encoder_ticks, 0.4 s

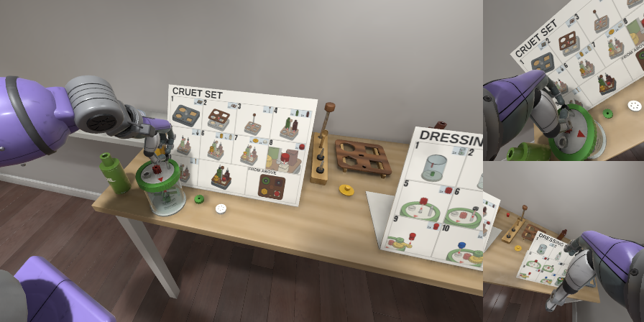R joints 5 135 31 116 111 -58 48, 415 -222 1326, 0 0 -100, 100 0 0, 96, tips 15 -12 123, 21 106 124, 4 106 125, -13 107 122. L joints 121 99 -115 126 57 -60 49, 377 406 1062, 1 0 -100, -97 -23 -1, 4, tips 18 -33 107, 19 -58 108, 7 -45 65, -10 -42 58. Torso joints 521. Base. Head 28 42. Camera 99 39 1424, 66 35 -67, 47 -88 0
2101,3581,2397,3362,3313,1383,2590,96,15,-12,123,21,106,124,4,106,125,-13,107,122,3426,3174,737,3481,2692,1366,2611,4,18,-33,107,19,-58,108,7,-45,65,-10,-42,58,521,0,0,2048,2367,2526

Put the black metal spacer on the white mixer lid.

2101,3581,2397,3362,3313,1383,2590,96,15,-12,123,21,106,124,4,106,125,-13,107,122,3413,3171,724,3478,2672,1386,2625,0,17,-35,105,20,-53,105,7,-45,65,-10,-42,59,521,0,0,2048,2366,2524
